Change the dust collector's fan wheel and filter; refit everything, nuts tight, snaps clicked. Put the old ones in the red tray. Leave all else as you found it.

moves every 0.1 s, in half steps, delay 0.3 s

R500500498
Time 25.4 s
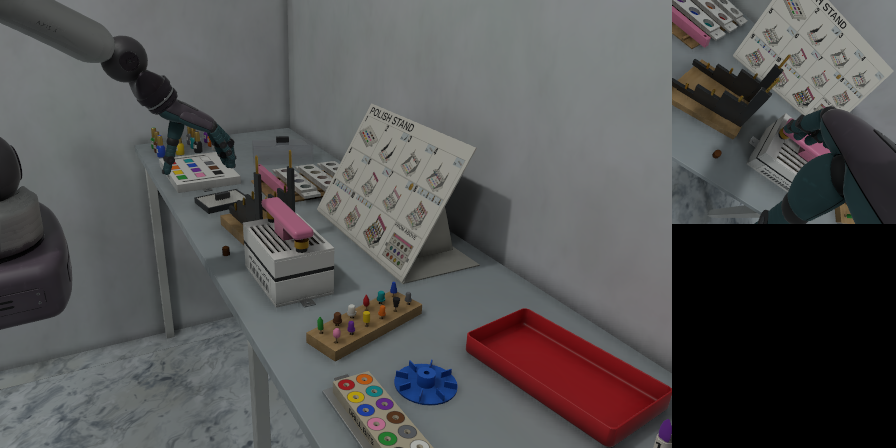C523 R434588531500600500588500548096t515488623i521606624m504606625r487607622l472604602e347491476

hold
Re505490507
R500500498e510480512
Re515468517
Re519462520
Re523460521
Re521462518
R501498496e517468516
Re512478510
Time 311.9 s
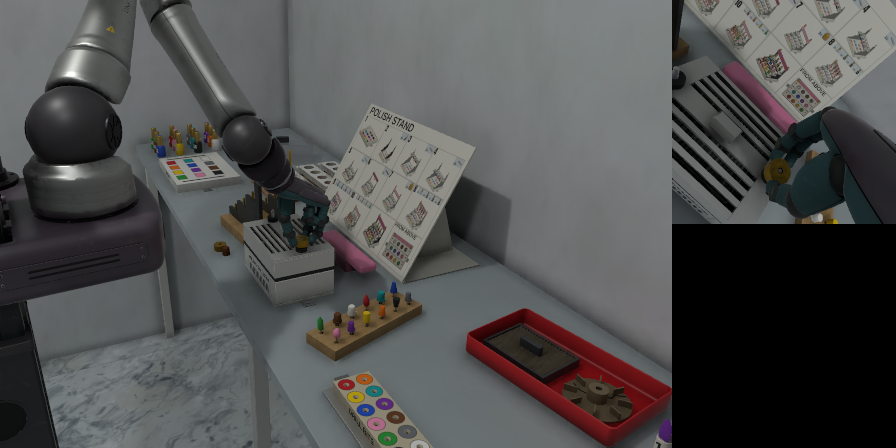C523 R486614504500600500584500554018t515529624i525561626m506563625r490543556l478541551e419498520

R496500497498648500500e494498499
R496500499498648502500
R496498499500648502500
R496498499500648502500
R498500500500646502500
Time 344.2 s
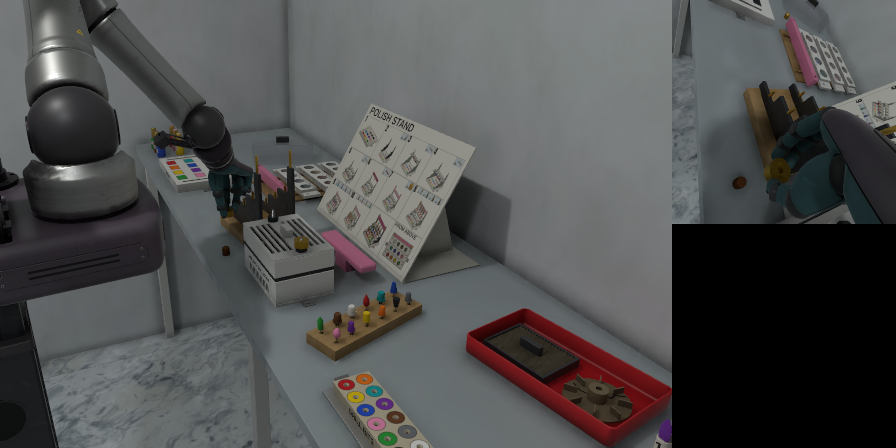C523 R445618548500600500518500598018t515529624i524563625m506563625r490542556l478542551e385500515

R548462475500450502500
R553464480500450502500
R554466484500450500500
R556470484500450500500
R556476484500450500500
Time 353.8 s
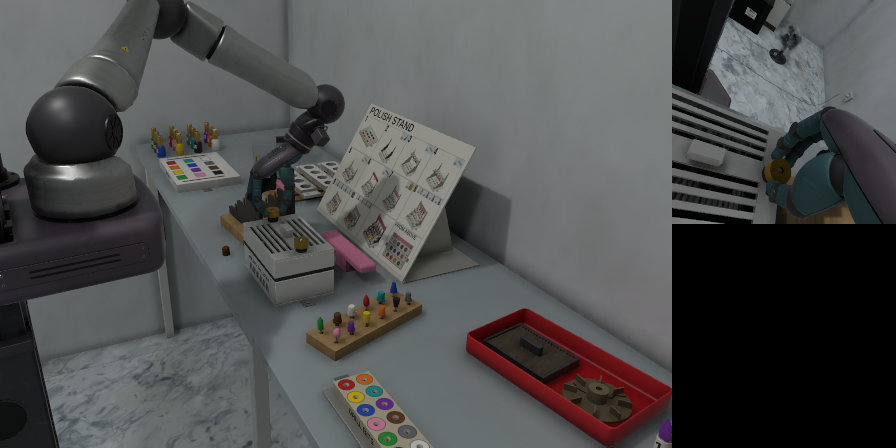C523 R469614538501600500400501491019t515528624i523562625m506563625r490540561l479539555e422517530

R498498498502650500500
R499498496502650500500e441452478
R499498496502650500500t504525491r500501499l500501499
R499498496500650500500e403458473
R499498496500650500500
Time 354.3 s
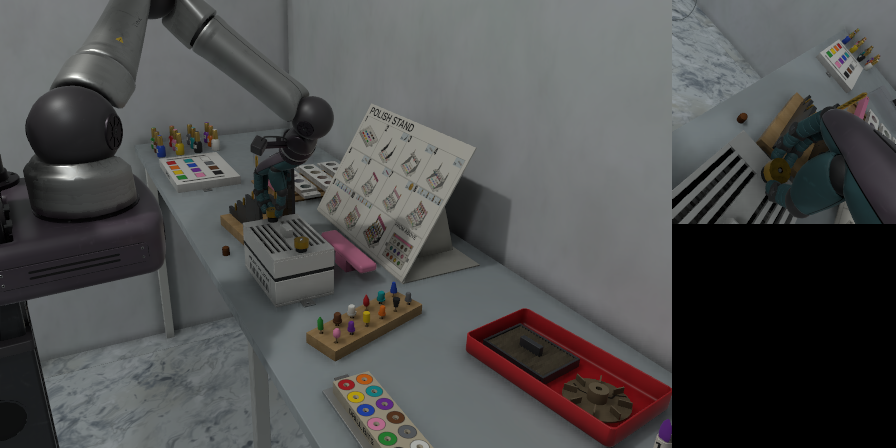C523 R469614538500600500442500581019t515528625i524563625m507562625r490541557l479540552e421509526

R497498495500650500500t504525491r500501499l500501499e379464463
R497498495500650500500
R497498495500650500500
R499498496500650498500
R498498498500650498500
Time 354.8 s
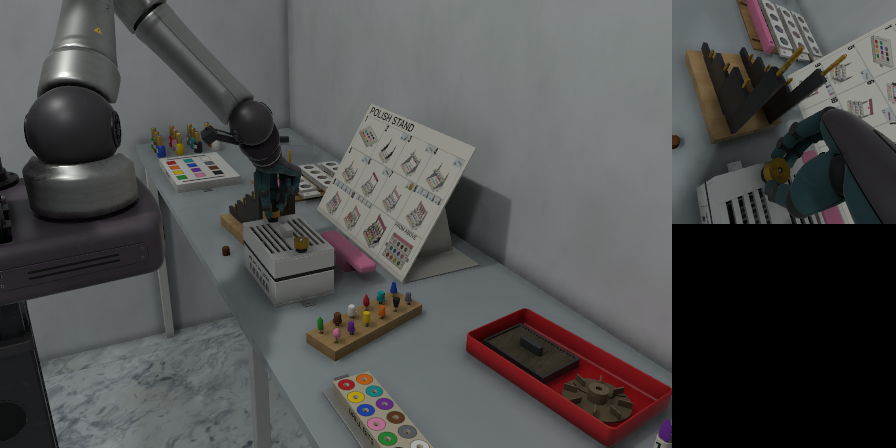C523 R469614538500600500541500591019t516528624i524562625m507562625r490542556l478541551e404500520

R498498498500650498500
R496498497500650500500e522494500
R496498497500650500500
R496498497500650502500
R496498497500650502500
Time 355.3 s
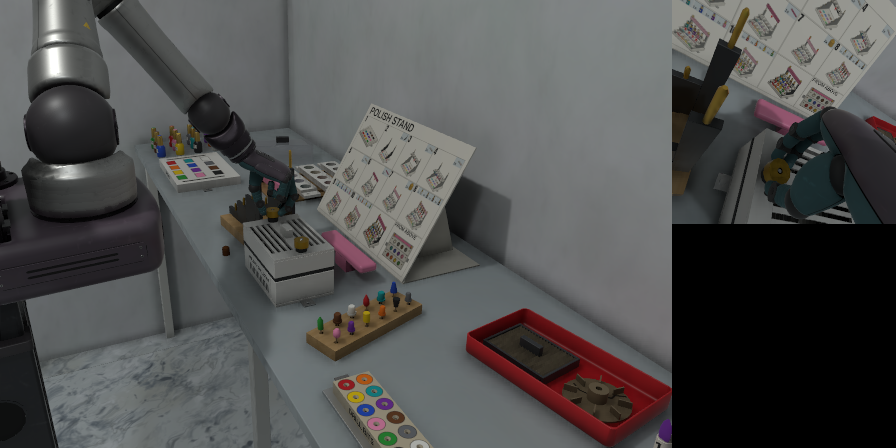C523 R469614538500600501599500511019t516527625i523562625m507561625r490543556l478542551e393492512

R496498497500650502500
R498498498500648502500
R498498498500648502500
R498498498500648502500t503520494i499491497m499493497
R498498498500650502500t501507499i500497499m500497499
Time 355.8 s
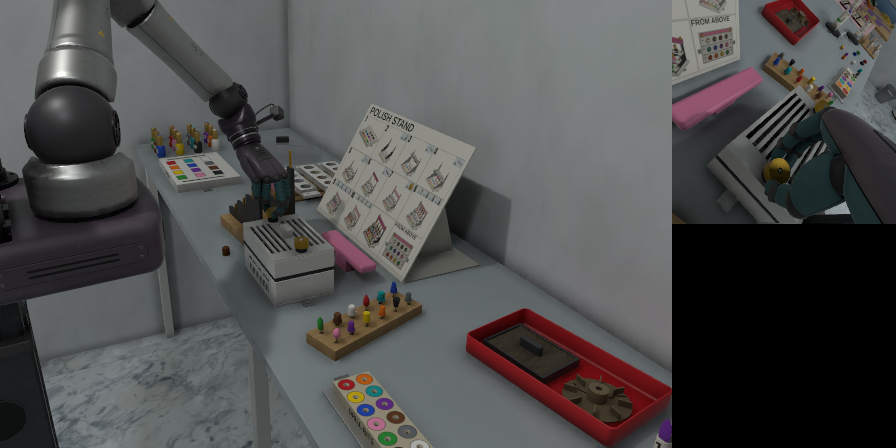C523 R469614538501600501559500419019t516528624i523562625m507562625r490543556l478542551e400498518

R500498498499642504500t500499500i500501500m500501500
R500498498499604504500t500497500i499503500m500503500
Rt501495500i499505500m500505500
Rt500496500i500506500m500506500r500500503l500498504
Rt500499500r500499504l500499503
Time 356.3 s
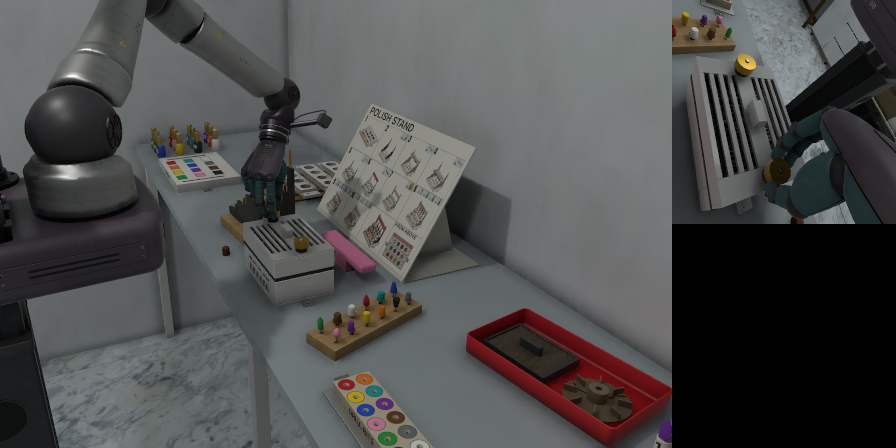C523 R469614538501600500462500407022t515526625i524563625m507564626r490543556l478542551e417508526

Rt499501500i500502500m500502500r500498507l501498506
hold
R499498496500476500500r499500503l500500503
R499498496500432498500r500500502l500500502
R496498497502388498500r500500502l500500502
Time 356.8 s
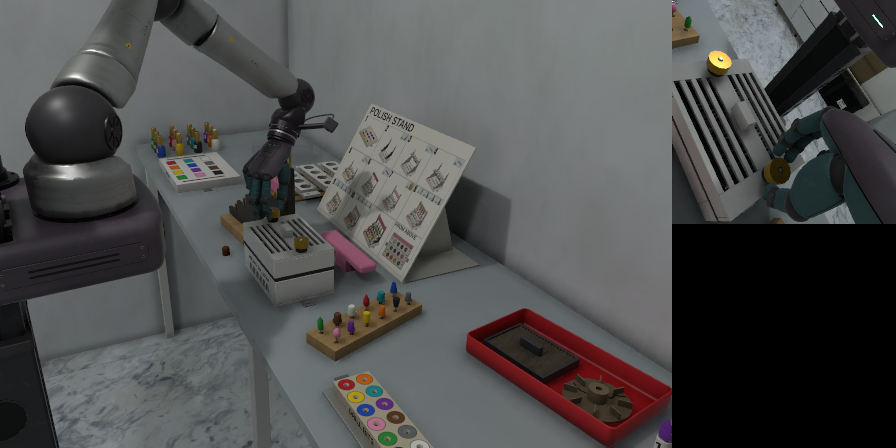C523 R469614538500600500448500415031t515524625i524570625m507570626r490541561l478540555e422509526

R496498499500364500500
R498498498500354500500
R500498498498352500500r500499501
R498498498498350498500
R498498498498350498500e433444448
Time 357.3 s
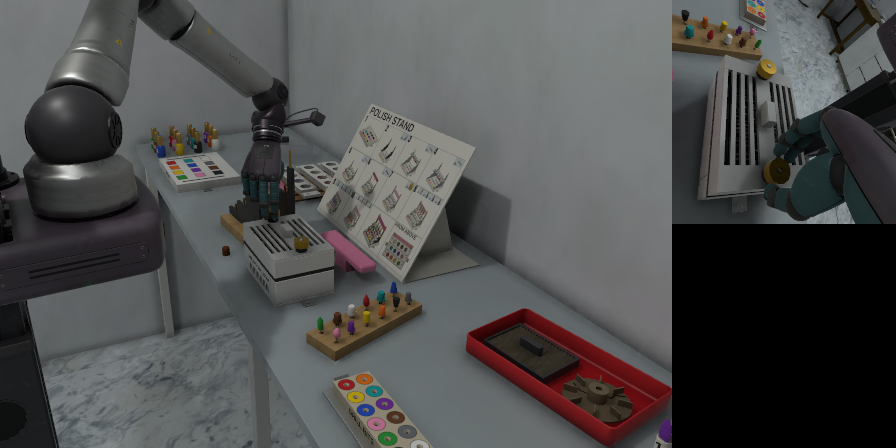C523 R469614538500600501503501400031t515524625i523570625m507570626r490541565l478539559e413506525

R498498498500350498500
R498498498500350500500
R498498498500350500500
R496498497500350498500
R494498497500352498500
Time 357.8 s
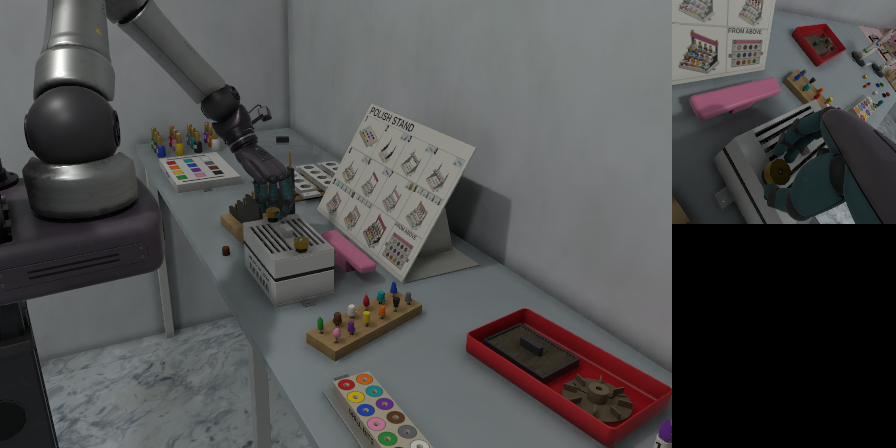C523 R470614538500600500588500453031t515524625i523570625m507570626r490540566l478539559e398496516

R493498495500352500500
R493498495500352500500e512548543
R497500493500352500500e551550555
R497500493500350500500
R499498494500350500500e609542547
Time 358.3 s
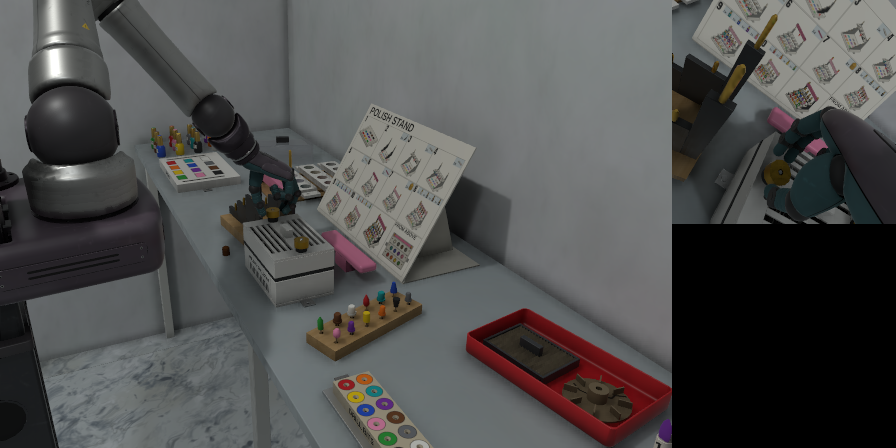C523 R469614538500600500585500552031t515524625i523570625m507570626r490540566l478539559e392494513

R499498494502350502500
R499498494502352502500e607548535
R501498494502352502500
R501498494500352502500
R501498494500352502500e559554523
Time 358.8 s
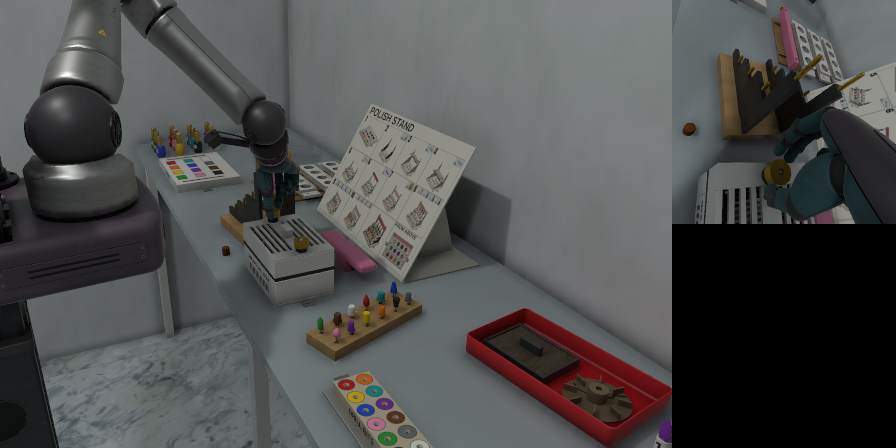C523 R469614538501600499508501600031t515524625i523570625m507570626r490540566l478539559e407502522

R501498494500352502500
R501498494500352502500
R501498494500352502500
R501500496498352500500e486544520
R500498498498352500500
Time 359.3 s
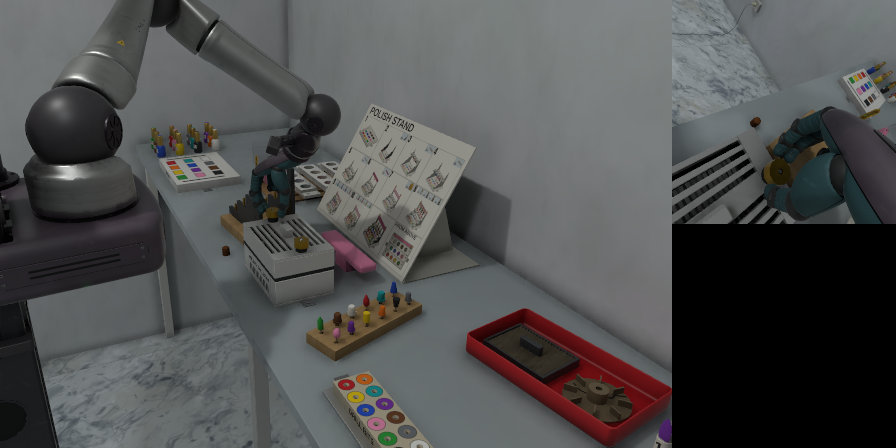C523 R469614538501600500412501548031t515524625i523570625m507570626r490540566l478539559e422512527

R500498498498354500500t500506500i500495500m500494500
R500498498498354500500e433524512
R500498498500378502500t500506500i500495500m500494500
R498498500500422502500t500500499i500495500m500494500
R498498498500464500500t500502499i500499499m500499499
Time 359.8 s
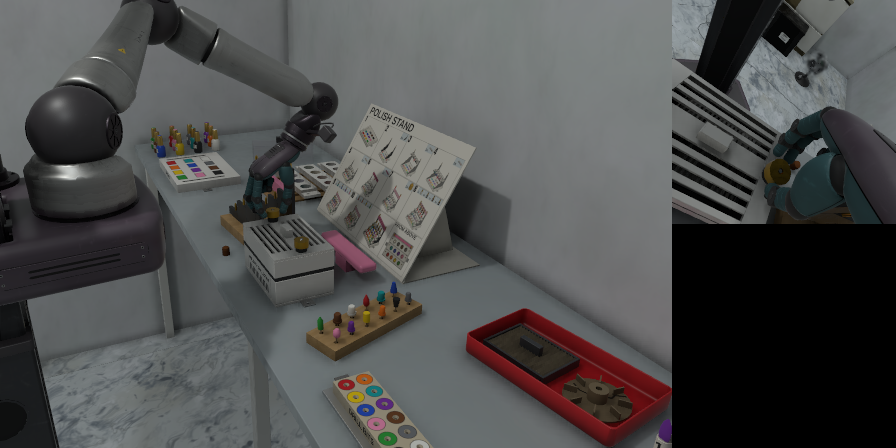C523 R469614538501600500414501449026t515526625i523567626m507567626r490540566l478539559e419520531

Rt500512497i500495499m500496498r500500499
R500498498500522498500t501522494i499492497m499492496r500500497l500500497
R500498498500568500500t501527491i498488496m499489495l501500497
R501498496500612500500t501525491r500500497
R499498496500638500500t502521493i498490497m500490496r500500497l501501498
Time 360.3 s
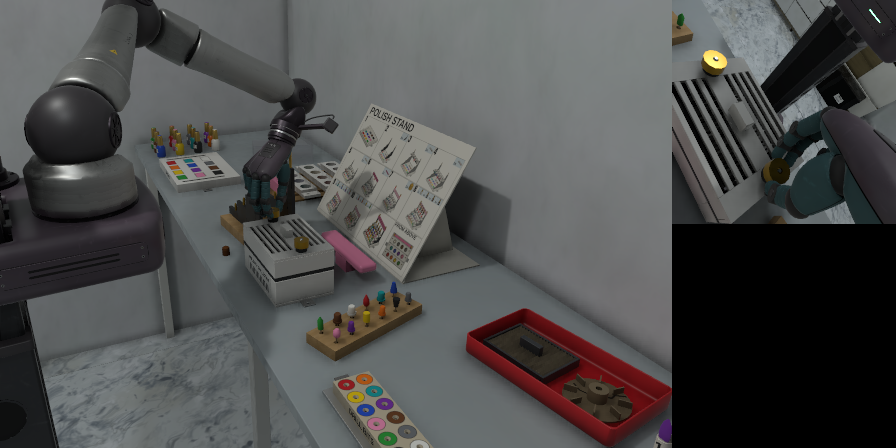C523 R469614538500600500445500417021t516528624i524564625m506564625r490540565l478539559e411521532

R499498496500646500500t503523492i498489497m500489496l501501498e553480490
R499498496502648500500t504524491m500488495r500500497l500500498
R498498498502650500500r500500497l500500498
R498498498502650500500l500500498e506458481
R498498498502650502500
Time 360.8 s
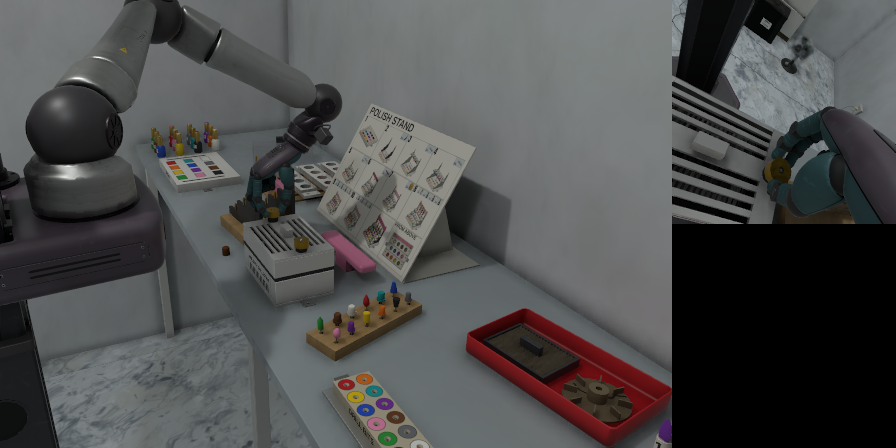C523 R469614538501600500402501481019t514530624i524563625m506563625r490540561l479540555e420519531

R498498498502650500500t504524492i498488496r500501498l500501498e469454480
R498498498502650500500
R498498498502650500500e429452478
R499498496502648500500r499501499l500501499
R499498496500648500500e393458471
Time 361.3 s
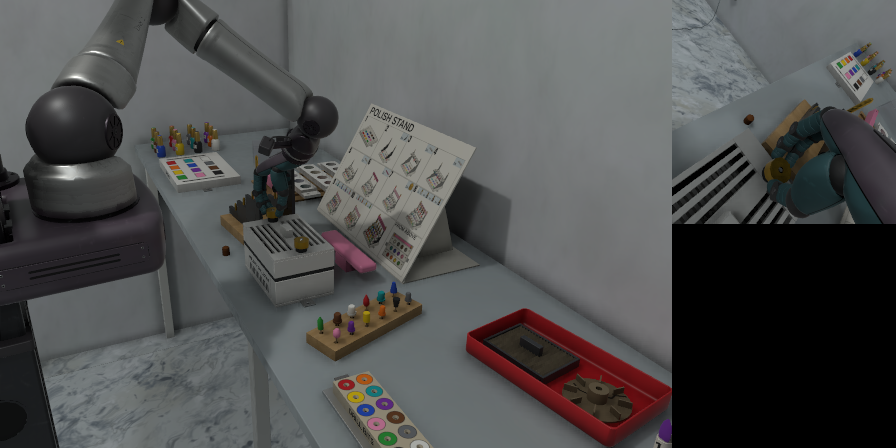C523 R469614538500600500434500575019t515530624i524563625m506563625r490540558l479541552e421511527

R499498496500648500500
R499498496500650498500t504525491r500502499e376464458
R499498496500650498500
R497498495500650498500
R498498498500650498500
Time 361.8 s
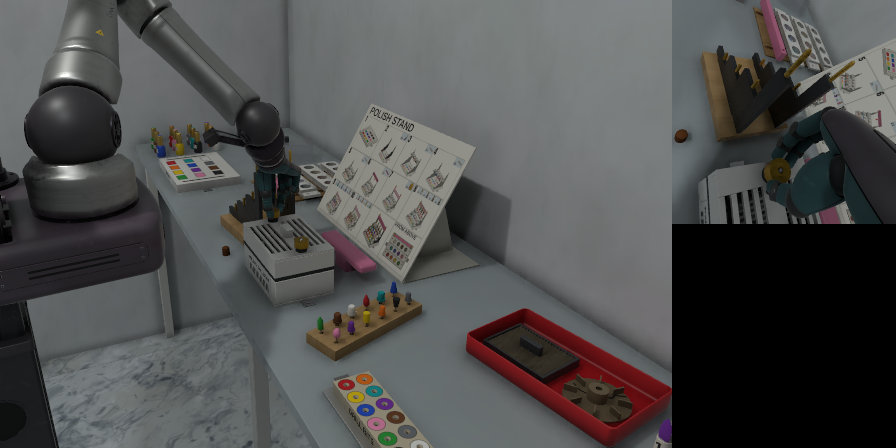C523 R469614538499600500531500595019t515529624i523563625m506563625r490541556l478542551e405502522

R498498498500650498500
R498498498500650500500e527476485
R498498498500650500500
R498498498500650502500
R496498497498650502500
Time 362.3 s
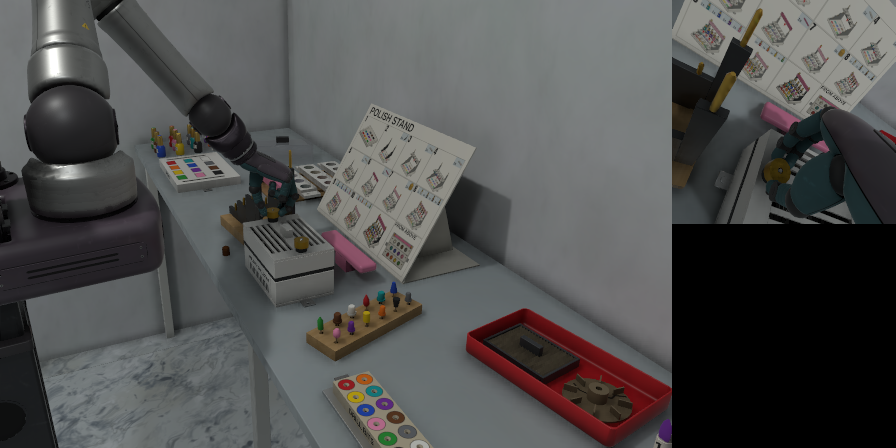C523 R469614538500600501598499521019t515529624i523563625m506562625r490543556l478542551e392493512

R496498497500648502500e560546550
R498498498500648502500
R498498498500648502500
R498498498500648502500
R498498498500648502500t502513497i499494498m500495498
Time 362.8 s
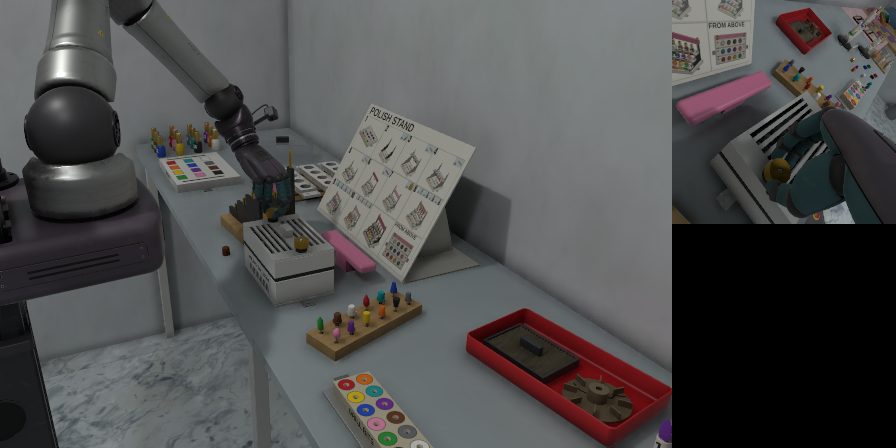C523 R469614538501600501567500426018t515529624i523563625m506562625r490543556l478542551e400497517

R498498498500648502500t500499500i500499500m500499500
R498498498499624504500t500498500i500502500m500502500
R498498498499580504500t500496500i500504500m500504500
R498498500502538502500t501496500i500506500m500506500r500499502l500499501
R498498498i500505500r500497503l501497503
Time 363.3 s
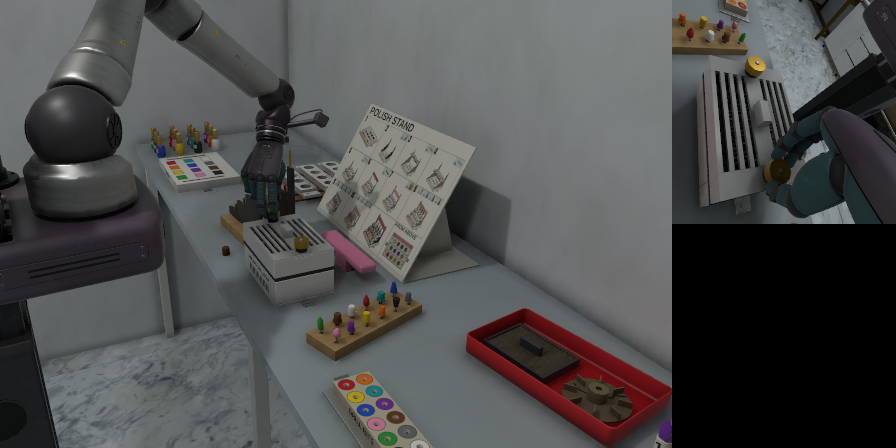C523 R469614538502600500471500404021t514527625i524563625m506563625r490543556l478542551e416506525

R498498498t501499500i500503500r500498506l500499504
Rr500499504l500499503
R500498498500492500500r500500503l500499506
R498498498500454500500r500500502
R498498498500408500500r500500502
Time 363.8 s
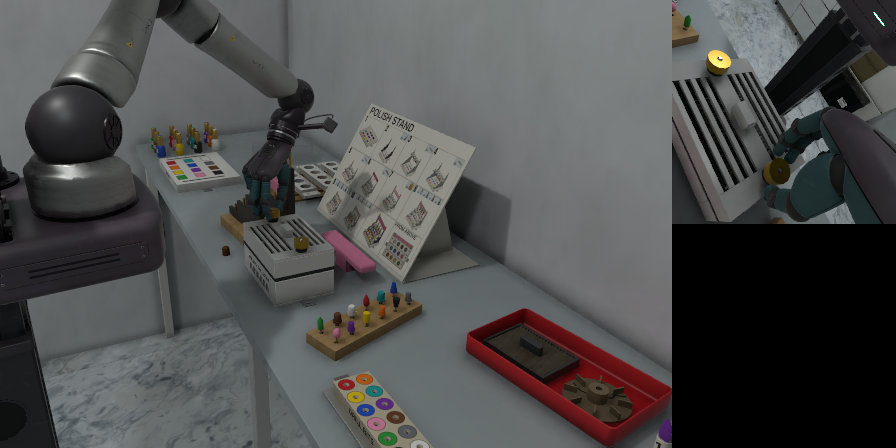C523 R469614538500600500448500415031t515523625i524570625m506569625r490540560l478540554e423508525

R496498497500372500500r500500502
R498498498500358500500r500500502
R498498498498352500500r500500502
R500498498498352498500r500500502
R498498498498350498500
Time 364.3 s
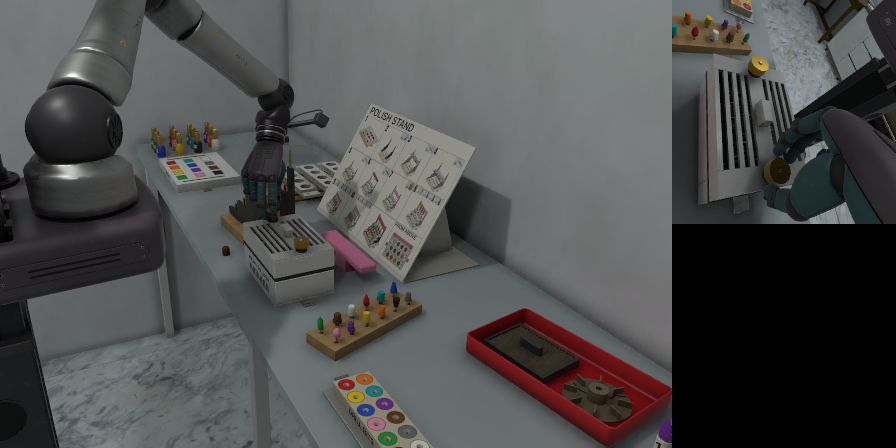C523 R469614538500600501494501400031t515524624i524570625m506570625r490540563l478539559e416506525

R498498498500352498500r500500501
R498498498500350500500
R498498498500352498500
R498498498500350498500
R496498497500352498500
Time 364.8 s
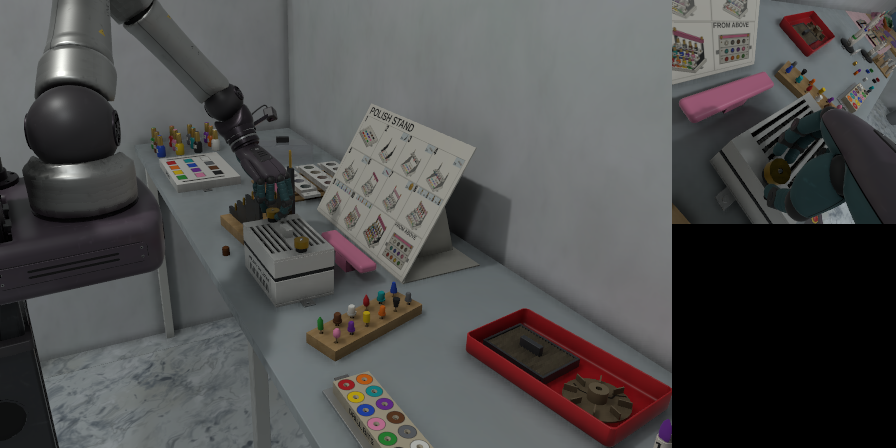C523 R469614538500600500576500435031t515524625i524570625m506570625r490540566l478539559e400496517

R494498497500352500500
R493498495500352500500t499501500e487552538
R495498495500350500500e525558552
R497498493500350500500e566556558
R499498494500352500500
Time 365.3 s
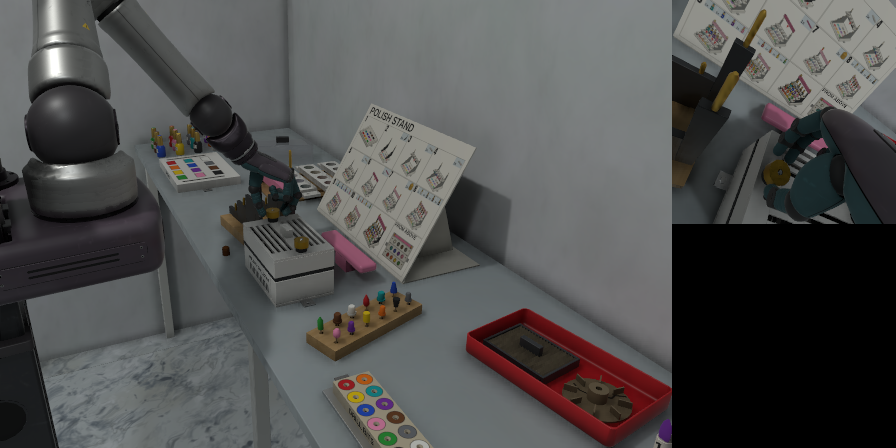C523 R469614538500600500590500543031t515523625i524570625m506570625r490540566l478539559e392494513

R501498494502352502500e615544547
R501498494502352502500
R501498494502352502500e604548532
R501498494502352502500
R501498494500352502500
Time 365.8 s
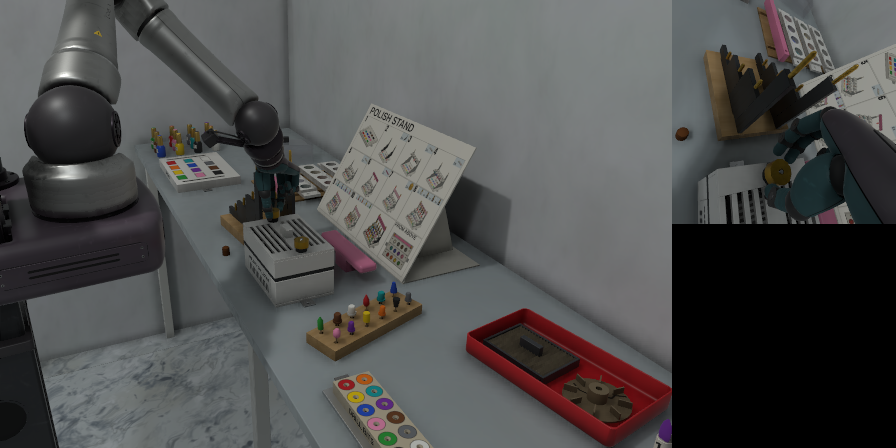C523 R469614538501600499508501600030t515524625i524570625m506570625r490540566l478539559e403503523

R501498494500352502500e553554522
R501498494500352502500
R501498494500352502500
R501498496498352502500
R501498496498352500500e476544518
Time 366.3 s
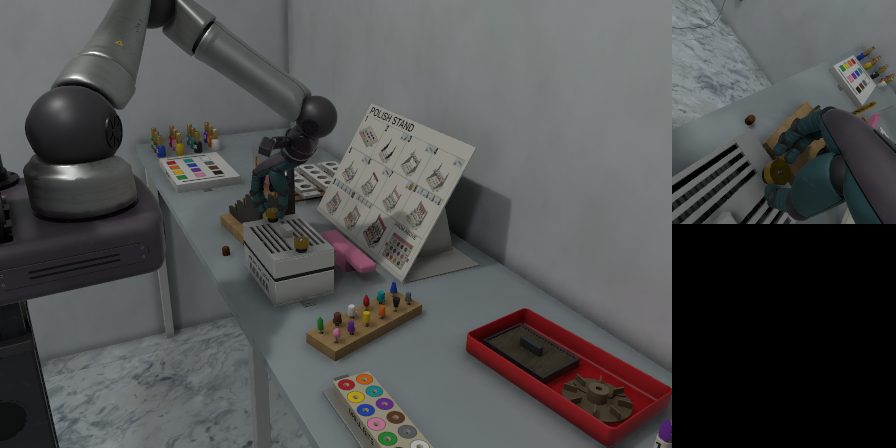C523 R469614538501600500418501557030t515524625i524570625m506570625r490540566l478539559e420513528

R500498498498352500500t500506500i500495500m501495500
R500498500500354500500
R500498500500362500500t500506500i500495500m500495500
R500498500500400502500t500500499i500495500m500494500
R498498498498444500500i500495500m500494500
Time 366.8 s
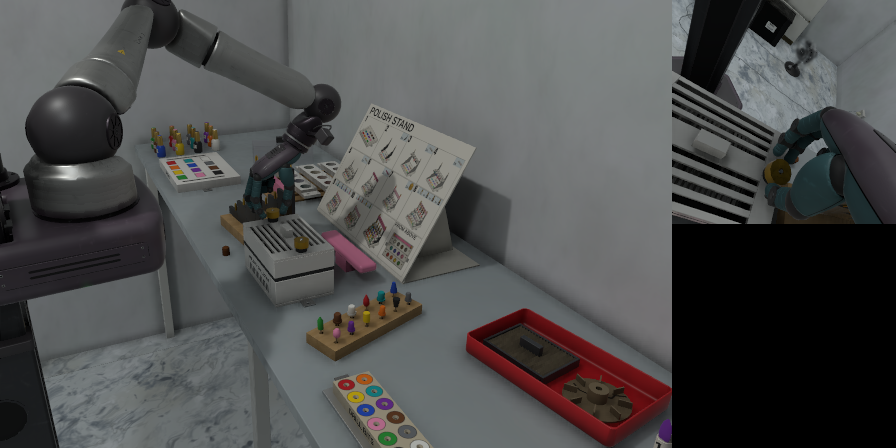C523 R469614538501600500409501458026t515526625i524568625m506567626r490540566l478539559e419522532

Ri500495500m500500499
R500498498500502498500t500512498i499497499m500497498r500500499
R500500498500546500500t501521494i499494497m499493496r500500497l501501498
R500500498502592500500t501525493i498491496m499490496l501501497
R499500496502628500500r500500497e564490496
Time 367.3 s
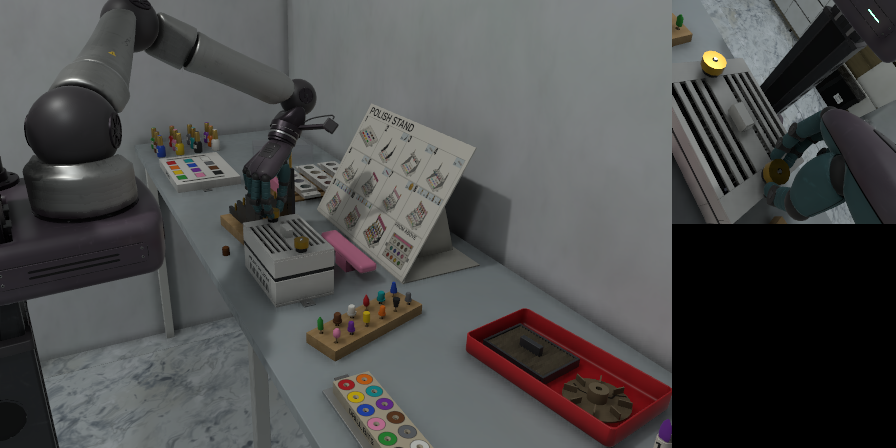C523 R469614538500600500445500417022t516525624i524562626m506563626r490540566l478539559e409523532

R499498496502642500500t502523493i498490497m500489496r500500497l501501498
R498498498500646500500t503524491i498489496m500488495r500500497l501500498
R498498498502648502500r500500497l500500498
R498498498502648502500t504524492r500500497l500500498e513462484
R498498498502648500500
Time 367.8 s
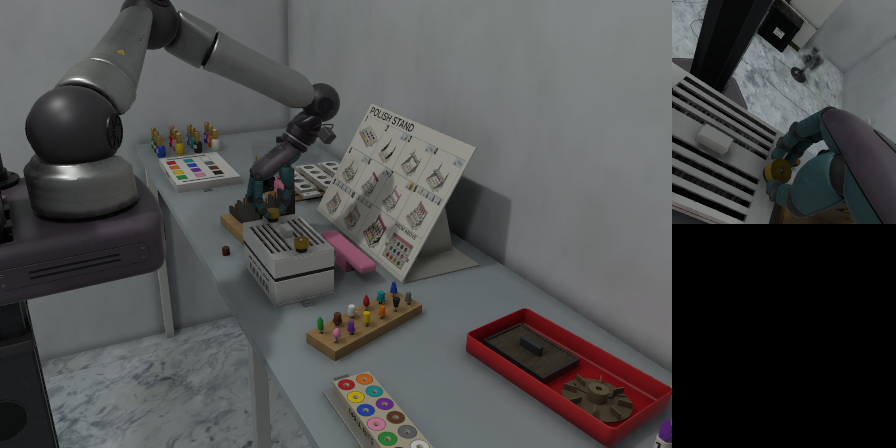C523 R469614538501600500404501471019t515529624i524562625m506563625r490540562l479540556e418522532

R498498498500648500500r500501497l500501498
R498498498500648500500e457452482
R498498498502648500500
R500498498502646500500r499501499l500501499e421456479
R498498498502646500500
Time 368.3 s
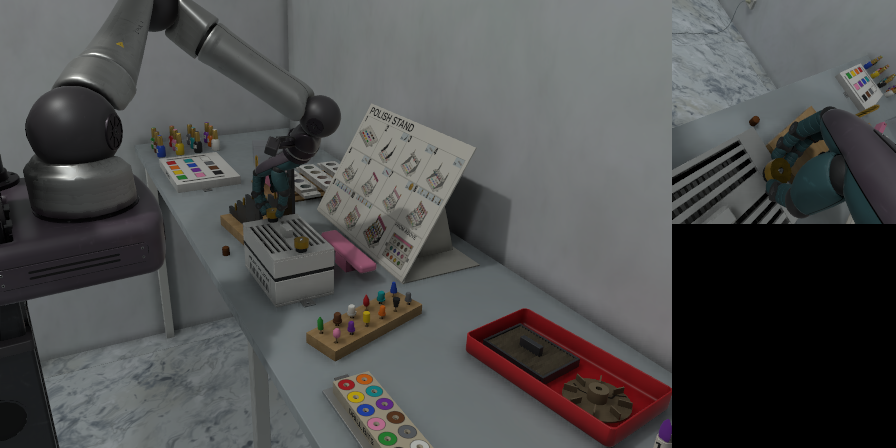C523 R469614538500600500427501568019t515529624i524562625m506563625r490541558l479541553e421514528

R498498498500646500500e386462468
R499498496500648498500r500502499l500500499
R499498496500648498500e381462451
R499498496500648498500
R498498498500648498500
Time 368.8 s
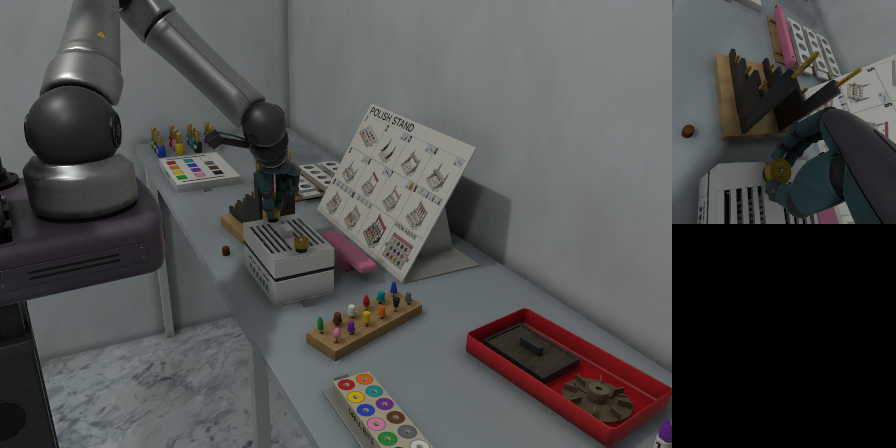C523 R469614538499600500522500598019t516529624i524562625m506563625r490542556l478542552e406505524

R500498498500648498500
R500498498500648498500
R500498498500648500500e549480497
R498498498498648502500
R498498498498648502500
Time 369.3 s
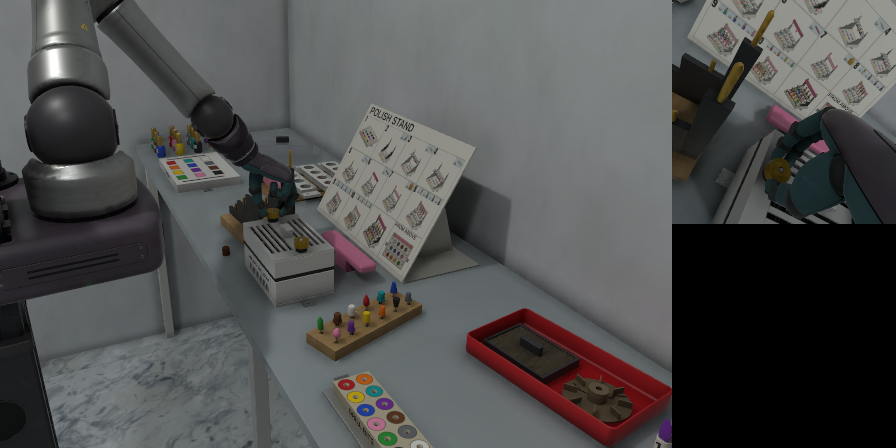C523 R469614538500600501595500530019t516529624i524562625m506563625r490543556l478542551e391494513

R498498498498648502500
R499498496500648502500
R499498496500646502500
R499498496500646502500e583554542
R498498498500646502500t502519494i499492497m499491496
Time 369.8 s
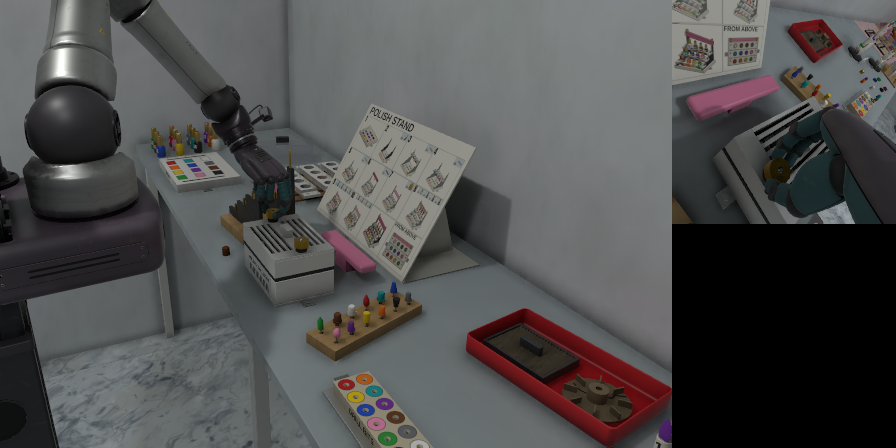C523 R469614538501600501574500433019t516529624i524562625m506563625r490543556l478542551e400495516

R500498498500648502500t500507498i500497499m500497499
R500498498500640502500t500499500i500501500m500501500
R500498498500600502500t499497500i500503500m500503500
R500498498500556502500t500496500i499505500m500505500
hold
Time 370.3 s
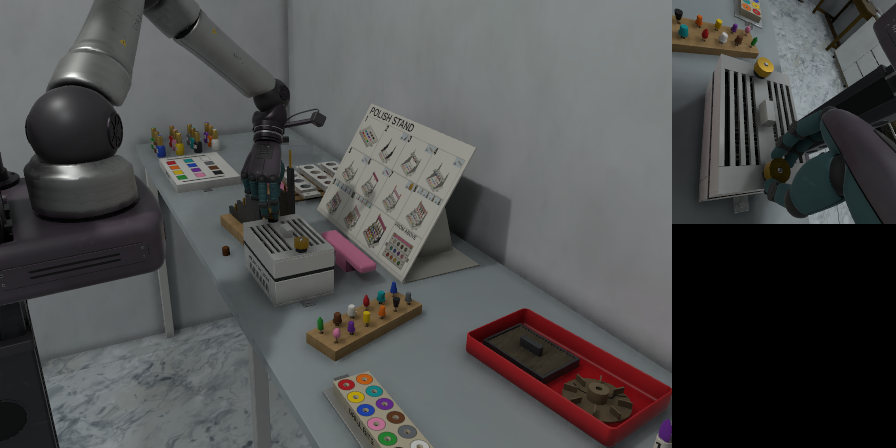C523 R469614538501600501479501402020t517528624i524563625m506563625r490543556l478542551e416505524

Rt500498500i500502500r500499501l500500501
R501500496i500501500r500498504l500499504
Rt499500500i500501500m500501500r500499503l501497504
R501500496500474500500r500498506l501499504
R500498498500430500500r500499504
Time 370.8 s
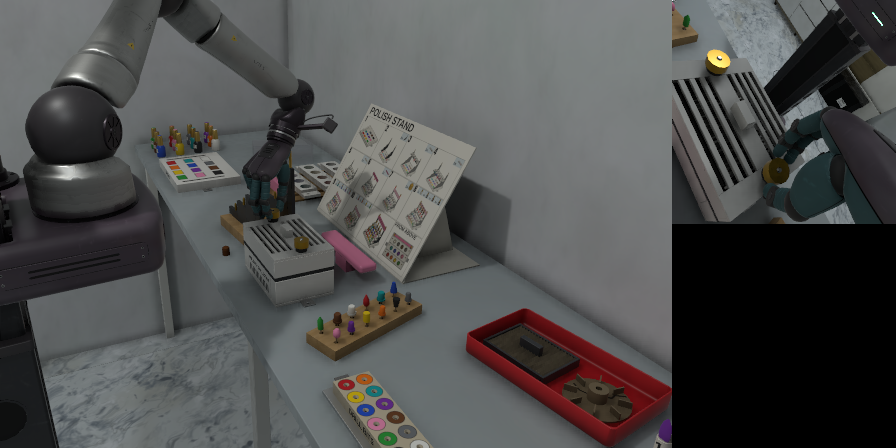C523 R469614538500600500447500415029t516524624i524568625m506568625r490543556l478542551e424508525

R498498498500388500500r500500504l500500502
R496498497500364498500r500500503l500500502
R498498498500354498500
R498498498500350498500r500500502l500500502
R500498498498350500500r500500502
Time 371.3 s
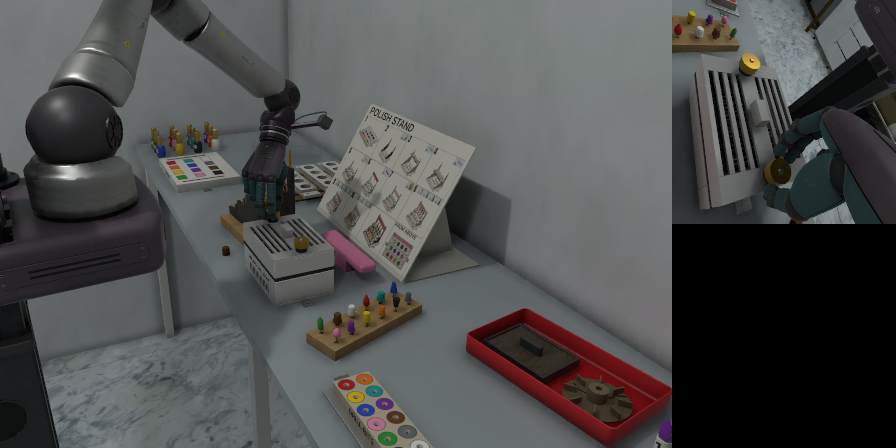C523 R469615538500600500483500401030t516524624i523569625m506569625r490541563l478540556e419507525

R498496498498350500500r500499501
R498496500498350498500r500499501l501500501
R498498500500350498500
R496498499500350498500
R496500497500352500500
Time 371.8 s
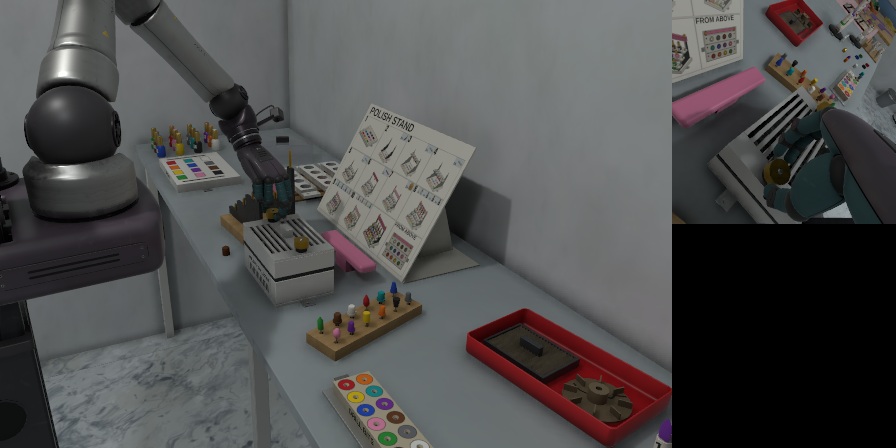C523 R469615538500600500576500435030t516524624i523569625m506569625r490540566l478540559e403497518

R495500495500352500500t499501500
R493500495500354500500e453558534
R493498495500356500500e484572550
R495496495500354500500e531570561
R499496496500354500500
